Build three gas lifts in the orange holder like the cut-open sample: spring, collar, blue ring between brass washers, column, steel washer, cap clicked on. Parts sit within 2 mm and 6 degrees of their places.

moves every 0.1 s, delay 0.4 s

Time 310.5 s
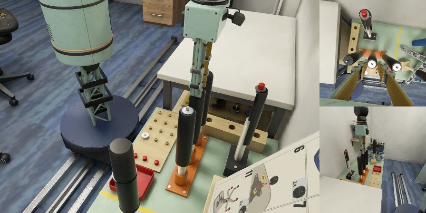C540 R527603404500600500461500408042e488417451

R471538519
R475545519
R476547519
R476547518
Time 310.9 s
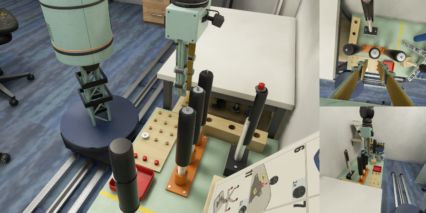C540 R514610411501600500461500408042e485417449

R477547517
R478547518
R478546519
R478547518
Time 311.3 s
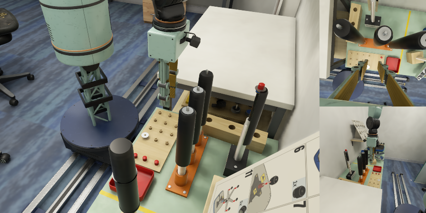C540 R503630419500600500461500408042e488430439

R477547517
R479547516
R480548516
R484547513
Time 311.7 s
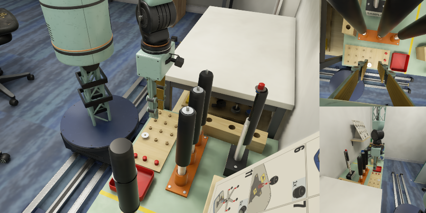C540 R494650426500600500461500408042e492447429

R487544510
R492535506
R496523503
R499510501
